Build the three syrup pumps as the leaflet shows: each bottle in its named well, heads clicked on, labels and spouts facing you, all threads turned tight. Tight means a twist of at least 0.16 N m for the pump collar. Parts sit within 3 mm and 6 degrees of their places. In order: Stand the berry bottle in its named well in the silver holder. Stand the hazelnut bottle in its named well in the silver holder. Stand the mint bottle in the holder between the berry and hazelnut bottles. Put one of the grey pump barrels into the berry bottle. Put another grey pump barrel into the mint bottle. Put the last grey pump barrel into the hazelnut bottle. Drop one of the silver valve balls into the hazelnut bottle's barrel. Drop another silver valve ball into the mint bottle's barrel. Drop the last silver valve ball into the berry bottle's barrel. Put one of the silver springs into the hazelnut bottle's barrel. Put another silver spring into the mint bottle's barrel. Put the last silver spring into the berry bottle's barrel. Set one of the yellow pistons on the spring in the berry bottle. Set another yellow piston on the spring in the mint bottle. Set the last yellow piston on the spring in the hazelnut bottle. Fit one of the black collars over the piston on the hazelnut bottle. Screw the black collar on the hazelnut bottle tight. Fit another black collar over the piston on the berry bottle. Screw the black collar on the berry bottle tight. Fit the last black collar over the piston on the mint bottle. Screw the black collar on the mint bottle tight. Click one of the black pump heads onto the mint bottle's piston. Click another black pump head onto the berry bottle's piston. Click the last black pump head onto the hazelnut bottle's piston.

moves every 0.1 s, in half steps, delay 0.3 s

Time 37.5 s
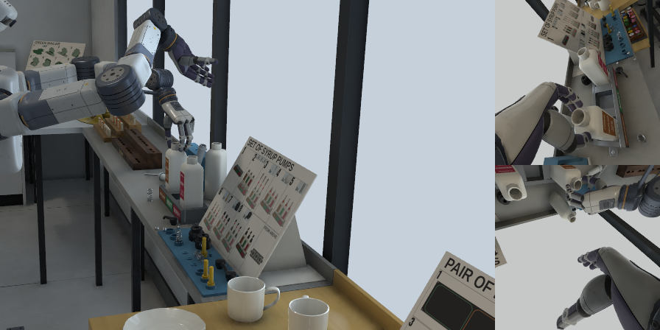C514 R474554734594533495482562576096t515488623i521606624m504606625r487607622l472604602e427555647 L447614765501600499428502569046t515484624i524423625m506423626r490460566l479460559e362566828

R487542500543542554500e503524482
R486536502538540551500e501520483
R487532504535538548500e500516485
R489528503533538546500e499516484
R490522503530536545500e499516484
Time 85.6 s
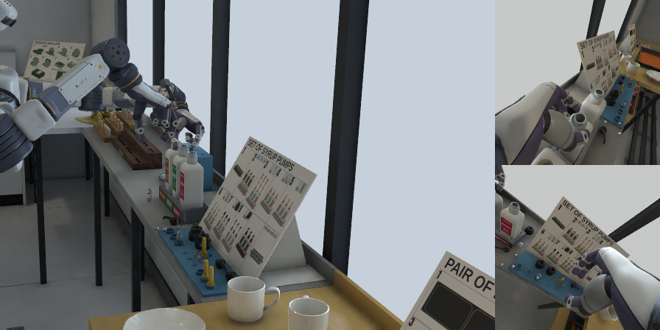C514 R446582649500600500593500538038t515521625i523573625m507573625r490540566l479539559e378574583 L455610745481571432404502529022t515479624i515427625m507457570r490459562l478460555e368588822

Ll500500502
Lr500500501
L500492500
L500474500l501500501e502480501
L494464516500494500500t500498500i500502500l501501501e492474515
L482464545500484500500t500492499i500507499m500500498r500500499l501500500e465472542
L469478578502472501500t500497500i500502500m499500500r500501500l500500501e438474565
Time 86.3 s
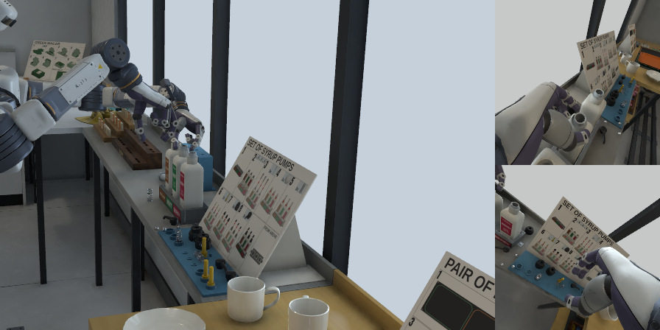C514 R446582649500600500593500538038t515521625i523573625m507573625r490540566l479539559e378574583 L455610745481571432404502529022t515479624i516426625m507456574r490460566l478460558e368588822

L462488601502464501500t500492499i500508499m500500498r500500498l500500499e415470578
L458496611502460501500t500504501i500498501m500500501r500500501l500500501
L458500611502458501500
L458498611502454501500
L456500611502452501500
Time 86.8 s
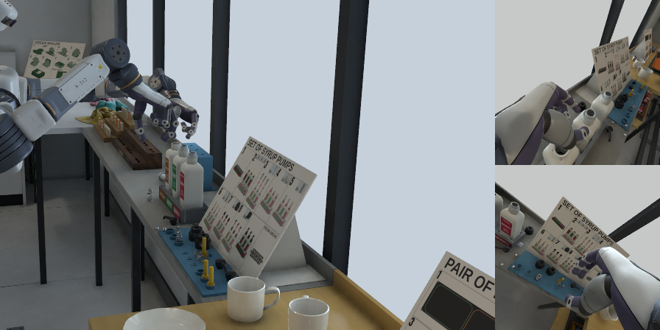C514 R446582649500600500593500538038t515521625i523573625m507573625r490540566l479539559e378575583 L451603757492572431401502513014t515474624i516431625m506457573r490460565l479461559e358581833

L458500609502452501500e404474542
Re498496499 L458502609503452503500
L460516602503456503500
L464544595503460503500e431512519
L472568580502468501500e443514513
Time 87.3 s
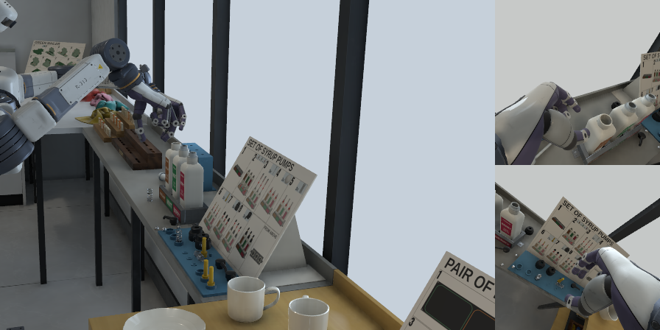C514 R446582649500600500593500538038t515521625i523573625m507573625r490540566l479539559e378575583 L441603785519573434403501474020t515478625i516429626m506456574r490460566l479461560e334576846

L476590566502474501500
L479602554501480502500
L482604549501482502500
L481600548501482502500
L482592543501484502500
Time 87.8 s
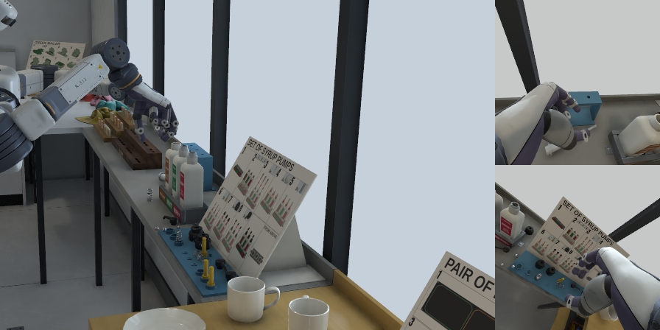C514 R446582649500600500593500538038t515521625i523573625m507573625r490540566l479539559e378574583 L434615807537575445416501445020t515478625i516429626m506456574r490460566l479461560e317578851

L486576536500486500500
L491554526500490500500
L496530514502494499500
hold
hold
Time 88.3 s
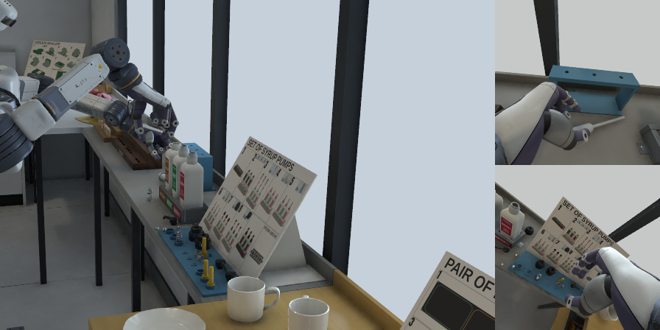C514 R446582649500600500593500538038t515521625i523573625m507573625r490540566l479539559e378574583 L429638818543575450425500434020t515478625i516429626m506456574r490460566l479461560e312587851

L500500500
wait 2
L501510502e504494501
L502524501e510500499
L504538501498500501500e510514497
L502548501e509524495
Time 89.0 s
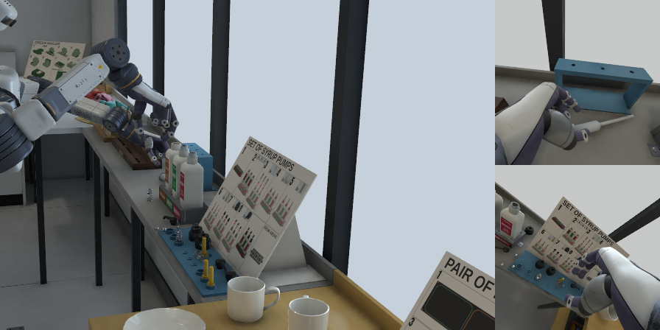C514 R446582649500600500593500538038t515521625i523573625m507573625r490540566l479539559e378574583 L429642820545575452426501432020t515478625i516429626m506456574r490460566l479461560e311588851

L501548502
L501540502
L499530498
L500522500
L500512500
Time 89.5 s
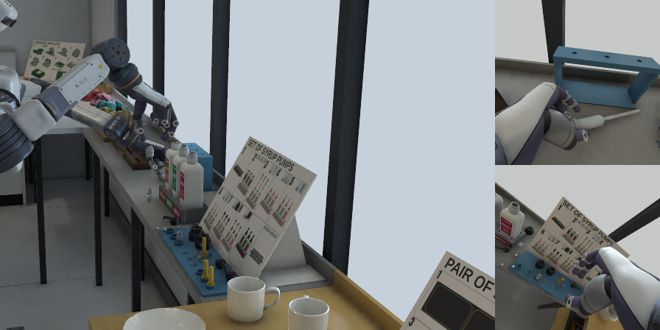C514 R446582649500600500593500538038t515521625i523573625m507573625r490540566l479539559e378575583 L429651821545575451426500432020t515478625i516429626m506456574r490460566l479461560e313591850

L500504500
hold
hold
hold
Lt500488500i500511500
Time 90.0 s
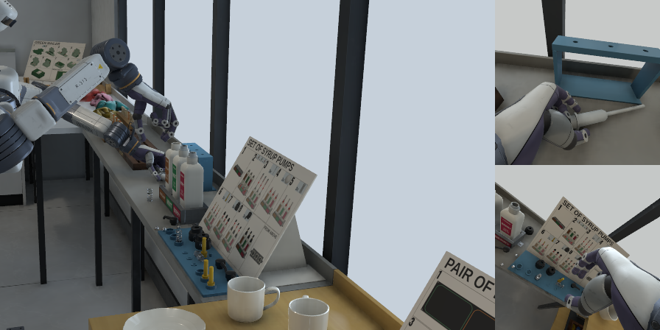C514 R446582649500600500593500538038t515521625i523573625m507573625r490540566l479539559e378575583 L430655821545575451426500432020t515478625i516429626m506456574r490460566l479461560e314594849

Lt500493499i500506499r500500499l500500499
Lt500495499i500505499r500500499
Lt500499499i500503499
Lt500492498i501510498m500500499
Lt501486496i502515496m500500497r500500497l500500497
Lt501482495i502517495l501500497
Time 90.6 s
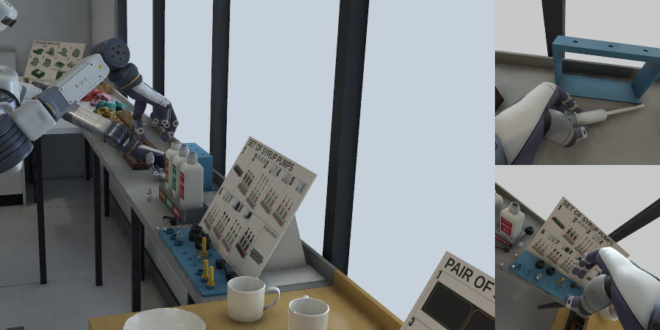C514 R446582649500600500593500538038t515521625i523573625m507573625r490540566l479539559e378575583 L429655821545575451426500432010t515471624i516435625m506456574r490460566l478461559e314594849

Lm500500497r500500497
Lt502483495m500500497r500500497l501499498
Li503517494m500500497l501499498
Lm500500497r500500497l500500498
Lm500500497r500499497l500500498
hold
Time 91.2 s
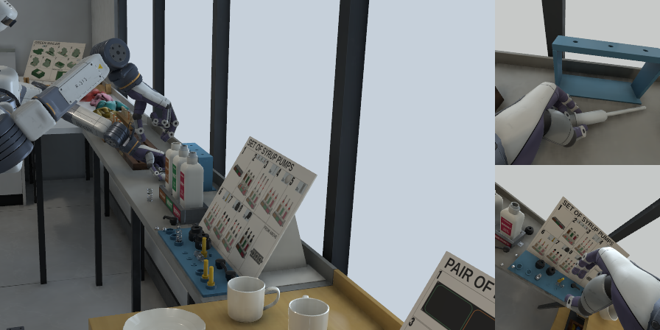C514 R446582649500600500593500538038t515521625i523573625m507573625r490540566l479539559e378575583 L429655821545575451426500432007t515470624i515438625m507456569r490460561l479460555e314594849

L500498500m500500497r500499498l500499498
L500484500
L500464500
L500440500m500499498r499499499l500499499
L501422498502502501500
L504408493504502505500e498454507
L507398488506504506500r500499499e504450505
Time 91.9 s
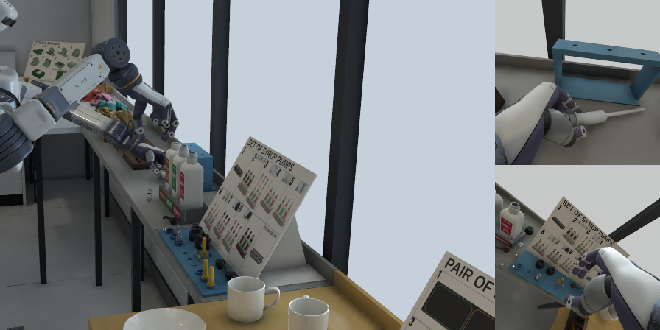C514 R446582649500600500593500538038t515521625i523573625m507573625r490540566l479539559e378575583 L429654821545575451426500432007t515470624i516438625m507456564r490459557l479459552e313593850

L509392481509504508500e513450502
Re500502500 L510386476511506509500e519450501
L510384476511506509500e525452499
Re504506501 L510382476511506509500e528452496
L510382476511506509500e531448493
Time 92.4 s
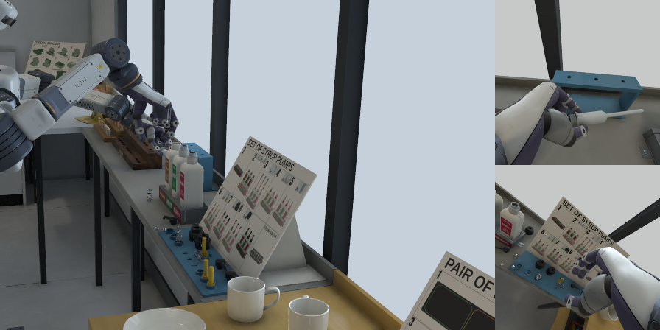C514 R446582649500600500593500538038t515521625i523573625m507573625r490540566l479539559e378574583 L430630819541578454425500434008t515470624i516438625m507455563r490458556l478458551e314582851

L508384477514506510500
L510382476514506510500
L510384476511506509500
L510384478511506509500
L511384476514506510500e550432472
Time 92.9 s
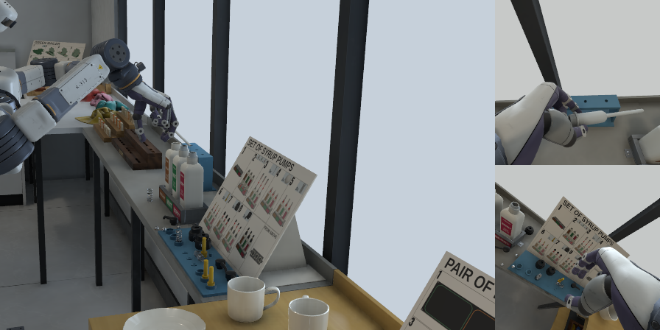C514 R446582649500600500593500538038t515521625i523573625m507573625r490540566l479539559e379575584 L432602813533586460422500437008t515470624i516438625m507455563r490457556l478458551e320570850

L516396462522508516500
L521412444534512521500
L525446430544518526500
L529474422549520529500
L528494420551520530500
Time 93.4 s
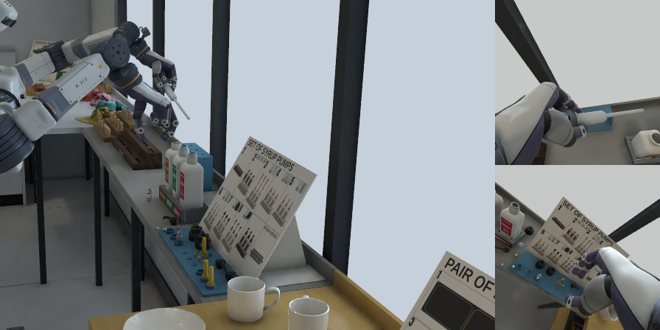C514 R446582649500600500593500538038t515521625i523573625m507573625r490540566l479539559e378575584 L434574807522593470419500441008t515470624i516438625m507455563r490457556l478458551e332555844

L528500420552520528500e581442402
L526502421556520525500
L526502419557520522500
L524502415557520522500
L526504415554520521500
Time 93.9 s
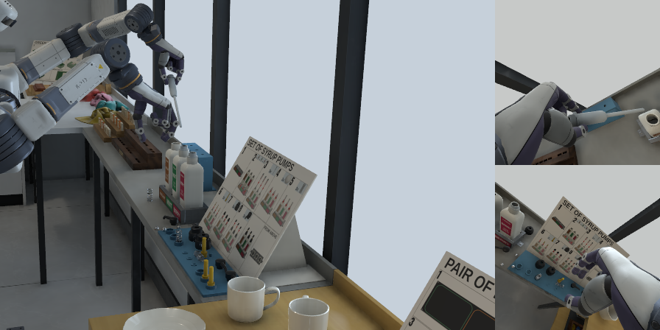C514 R446582649500600500593500538038t515521625i523573625m507573625r490540566l479539559e378575583 L440567790496600508410500456008t515470624i516438625m507455563r490457556l478458551e354539824

L525504417551520518500e547478385
L520506423548518513500
L514504443536512508500
L510502464523508506500e521508452
L506500486e511510482
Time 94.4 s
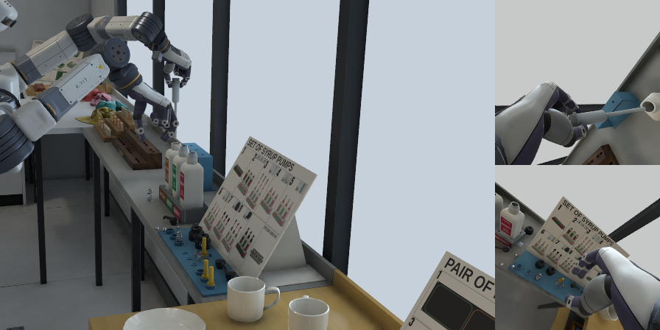C514 R446582649500600500593500538038t515521625i523573625m507573625r490540566l479539559e378575584 L446567772484583553404500472008t515470624i516438625m507455563r490457556l478458551e369531796

L503502495502502501500
hold
hold
hold
L496512499501500496500
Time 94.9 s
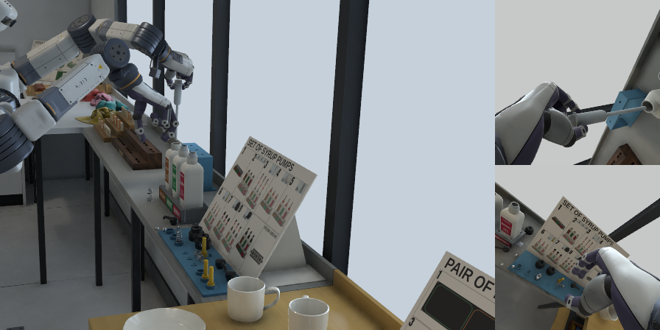C514 R446582649500600500593500538038t515521625i523573625m507573625r490540566l479539559e378575583 L448567764484571568402500478008t515470624i516438625m507455563r490457556l478458551e374532785

L493526498502500493500e505514515
L494548500503500495500
L498564501
L500580500
L499584498
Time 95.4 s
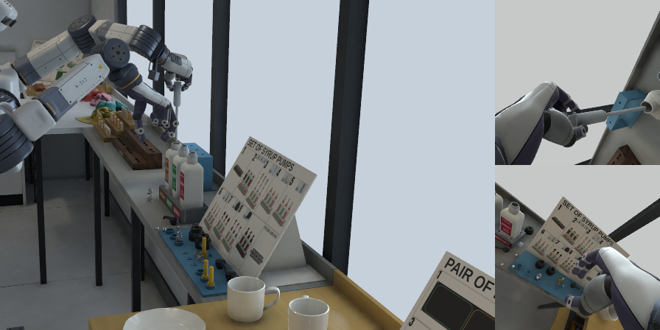C514 R446582649500600500593500538038t515521625i523573625m507573625r490540566l479539559e378575583 L447569763486571569402502478008t515470624i516438625m507455563r490457556l478458551e374533786

L499584498
L498580501
L500564500
L500550500
L500538500
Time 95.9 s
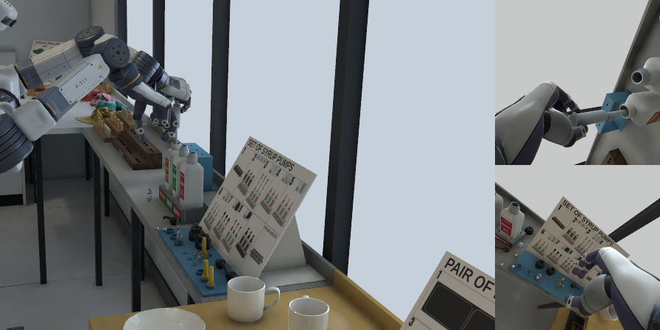C514 R446582649500600500593500538038t515521625i523573625m507573625r490540566l479539559e378575583 L447588763487571570402503478008t515470624i516438625m507455563r490457556l478458551e378542789

L500536500
L500540500
L500548500e510536505
L499546498e510538505
L500536500
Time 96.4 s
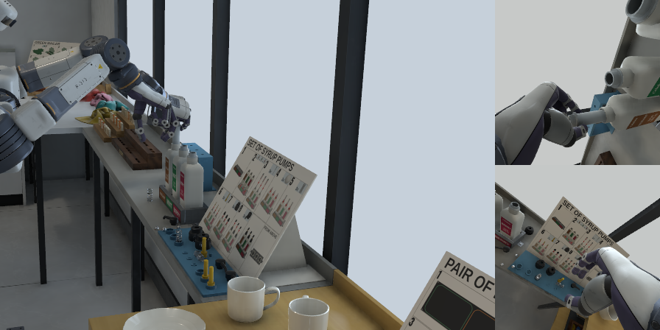C514 R446582649500600500593500538038t515521625i523573625m507573625r490540566l479539559e378575583 L447600763486571570402503478008t515470624i516438625m507455563r490457556l478458551e381548790

L500520500
hold
hold
hold
L500500500
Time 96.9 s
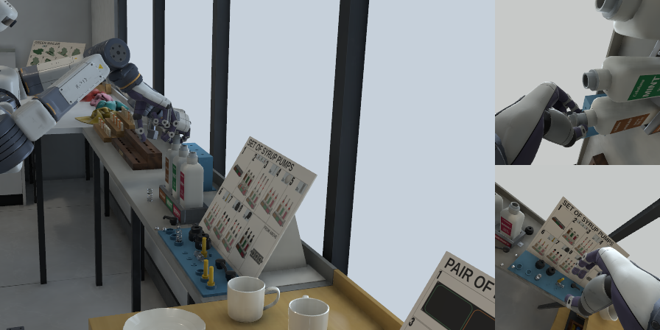C514 R446582649500600500593500538038t515521625i523573625m507573625r490540566l479539559e378575583 L447609763486571570402503478008t515470624i516438625m507455563r490457556l478458551e383555790

Lt501492498i501509498
Lt501500500i500501500
Lt500502500i500498500
Lt500504500i500496500
Lt500509500i500490500m500500502r500501502l500501501
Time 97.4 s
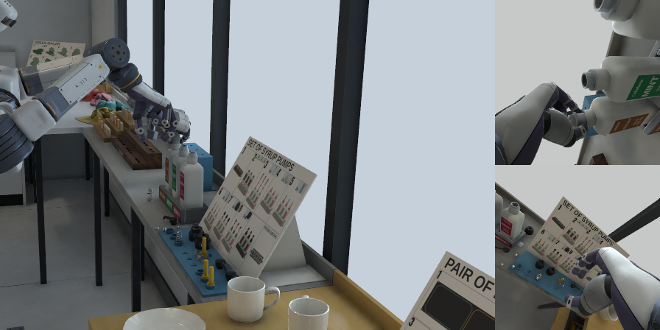C514 R446582649500600500593500538038t515521625i523573625m507573625r490540566l479539559e378575583 L447609763487571570402503478008t515470624i515437626m507455563r490457556l478458551e383555790

Li500489499m500503504r500503503l500500503
Li500494499m500502507r500502506l500501503
Lt500501500i500499500m500501507r500501504l501502506
Lm500499506r500500503
Lm499499504r500500502l500500503
